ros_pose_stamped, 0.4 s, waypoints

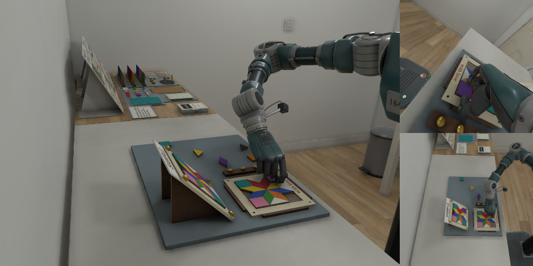R 374 -119 842, -10 4 -99, 1 100 4, 20, tips 17 22 107, 18 70 108, 6 45 64, -10 42 57, -22 41 52. Base. Camera 831 564 1287, -31 -88 -37, -94 33 2
pose: {position: {x: 0.3737, y: -0.1191, z: 0.8416}, orientation: {x: -0.006, y: -0.998, z: -0.022, w: 0.052}}
gripper: {position: 0.0198}
thumb: {thumb_x: 0.0169, thumb_y: 0.0224, thumb_z: 0.1067}
index: {index_x: 0.0175, index_y: 0.0697, index_z: 0.1084}
middle: {middle_x: 0.0065, middle_y: 0.0448, middle_z: 0.0642}
ring: {ring_x: -0.0103, ring_y: 0.0419, ring_z: 0.0570}
little: {little_x: -0.0218, little_y: 0.0413, little_z: 0.0522}
base: {forward: 0.0000, left: 0.0000, turn_left: 0.000}

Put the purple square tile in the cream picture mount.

pose: {position: {x: 0.3738, y: -0.1191, z: 0.8386}, orientation: {x: -0.006, y: -0.998, z: -0.022, w: 0.052}}
gripper: {position: 0.0050}
thumb: {thumb_x: 0.0169, thumb_y: 0.0244, thumb_z: 0.1067}
index: {index_x: 0.0175, index_y: 0.0637, index_z: 0.1054}
middle: {middle_x: 0.0065, middle_y: 0.0448, middle_z: 0.0641}
ring: {ring_x: -0.0100, ring_y: 0.0417, ring_z: 0.0571}
little: {little_x: -0.0215, little_y: 0.0413, little_z: 0.0521}
